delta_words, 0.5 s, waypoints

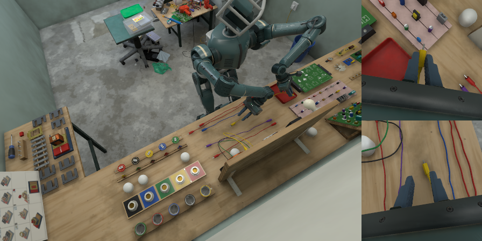R 307 1061 591, -57 76 -30, -47 0 88, 30. L 627 1021 725, 57 77 -30, -46 0 -89, 12. Base. Camera 1145, -7 88 48, 100 8 0

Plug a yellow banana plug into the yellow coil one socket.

R left 37 down 45 near 6 ccw 7 tipright 1 close 2 L up 1 tipaway 0 close 12 B500500500
